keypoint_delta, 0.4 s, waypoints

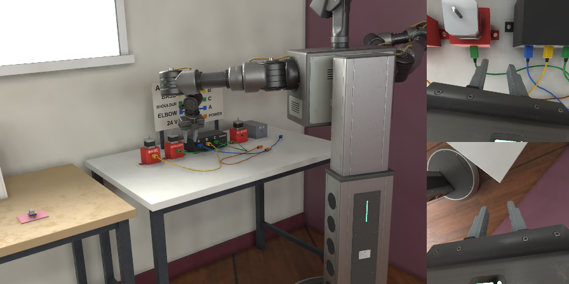R 681 424 2128, -14 99 2, 12 0 99, 36. L -133 544 2051, -14 94 32, 92 1 39, 36. Base. Camera 636, -1 26 96, 100 4 0

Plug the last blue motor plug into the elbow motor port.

R500500500 L615500576519501496513501515 B500500500
